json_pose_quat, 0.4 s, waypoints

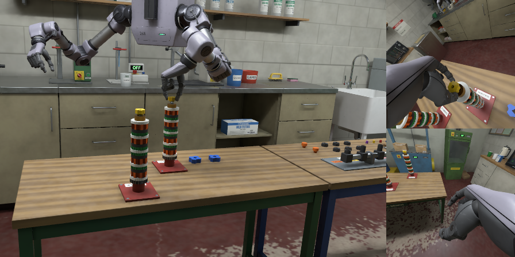R 483 -317 323, -18 42 -89, 95 31 -5, 40, tips 15 9 124, 24 84 126, 5 43 74, -11 40 66, -27 38 59. L 507 391 282, 0 0 -100, -28 96 0, 13, tips 14 -27 124, 22 -66 126, 5 -45 63, -12 -43 55, -28 -40 51. Base. Camera 1644 1095 493, -86 -46 -24, -48 87 6
{"right": {"position": [0.483, -0.317, 0.323], "rotation": [0.202, -0.575, -0.784, -0.118], "gripper": 0.040, "thumb": [0.015, 0.009, 0.124], "index": [0.024, 0.084, 0.126], "middle": [0.005, 0.043, 0.074], "ring": [-0.011, 0.040, 0.066], "little": [-0.027, 0.038, 0.059]}, "left": {"position": [0.507, 0.391, 0.282], "rotation": [0.002, 0.142, -0.990, 0.000], "gripper": 0.013, "thumb": [0.014, -0.027, 0.124], "index": [0.022, -0.066, 0.126], "middle": [0.005, -0.045, 0.063], "ring": [-0.012, -0.043, 0.055], "little": [-0.028, -0.040, 0.051]}, "base": [0.000, 0.000, 0.000]}

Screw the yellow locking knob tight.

{"right": {"gripper": 0.039, "index": [0.023, 0.084, 0.125], "middle": [0.005, 0.043, 0.073]}, "left": {"position": [0.506, 0.393, 0.283], "rotation": [0.002, 0.499, -0.867, -0.001], "gripper": 0.016, "thumb": [0.014, -0.024, 0.124], "index": [0.022, -0.070, 0.126], "middle": [0.005, -0.045, 0.062], "ring": [-0.012, -0.042, 0.056]}}
